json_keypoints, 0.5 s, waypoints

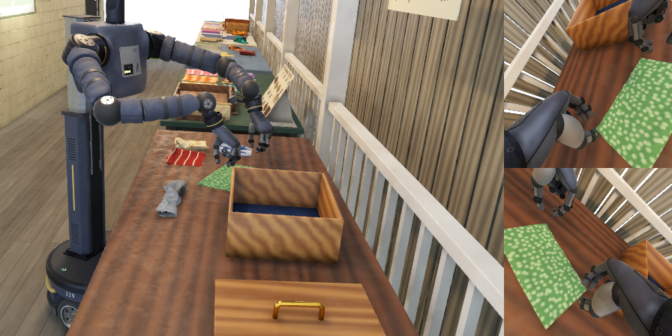R 611 -145 97, -15 -6 -99, 88 46 -16, 21, tips 15 29 124, 24 65 126, 6 65 125, -10 40 66, -21 39 59. L 637 80 97, -15 4 -99, -91 38 16, 21, tips 15 -29 124, 24 -65 125, 6 -65 125, -10 -40 66, -22 -39 60. Base. Camera 1339 -1705 686, -35 88 -33, 92 39 8
{"right": {"points": [629.0, -138.2, 215.3, 593.3, -154.2, 100.0, 629.0, -135.7, 93.6], "thumb": [15.0, 28.9, 124.1], "index": [23.9, 64.6, 125.6], "middle": [6.1, 64.7, 124.9], "ring": [-9.6, 40.1, 65.7], "little": [-20.9, 39.3, 59.3]}, "left": {"points": [655.8, 75.1, 215.3, 618.6, 87.4, 100.0, 656.0, 71.6, 93.6], "thumb": [15.1, -28.8, 124.3], "index": [23.6, -65.1, 125.3], "middle": [6.3, -64.6, 125.1], "ring": [-10.1, -39.9, 66.1], "little": [-21.7, -38.9, 59.6]}, "base": [0.0, 0.0, 0.000]}

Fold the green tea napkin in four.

{"right": {"points": [537.7, -135.4, 247.7, 524.6, -151.6, 127.7, 549.7, -119.3, 127.6], "thumb": [14.9, 29.1, 124.1], "index": [24.0, 64.5, 125.6], "middle": [5.9, 65.3, 124.8], "little": [-21.5, 39.4, 58.9]}, "left": {"points": [604.9, 66.0, 247.8, 590.7, 81.5, 127.9, 618.8, 50.7, 127.8], "thumb": [14.8, -28.6, 124.9], "index": [23.5, -64.9, 124.5], "middle": [6.3, -64.5, 125.1], "ring": [-10.2, -39.9, 66.3], "little": [-21.1, -39.0, 59.0]}, "base": [-0.1, 0.0, 0.000]}
